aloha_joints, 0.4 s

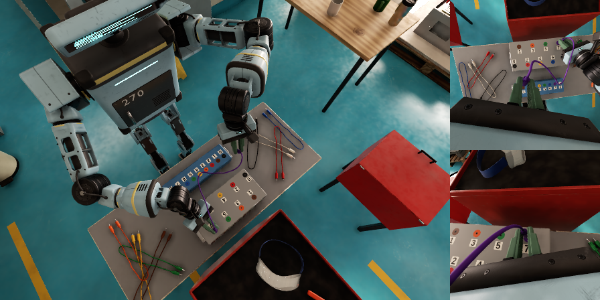R joints 69 23 -68 79 32 -56 41, 657 -104 168, 70 19 -69, 27 -96 2, 11. L joints 118 29 -92 90 -85 85 -137, 524 112 404, 28 -9 -96, -32 -95 0, 11. Torso joints 513. Base. Camera 734 -132 1149, -29 26 -92, 63 77 2
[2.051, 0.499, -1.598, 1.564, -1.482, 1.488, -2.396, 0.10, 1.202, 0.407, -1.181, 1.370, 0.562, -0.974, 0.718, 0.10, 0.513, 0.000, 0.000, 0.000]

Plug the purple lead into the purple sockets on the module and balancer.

[2.126, 0.518, -1.569, 1.786, -1.621, 1.414, -2.114, 0.00, 1.171, 0.401, -1.184, 1.343, 0.533, -0.928, 0.723, 0.01, 0.513, 0.000, 0.000, 0.000]
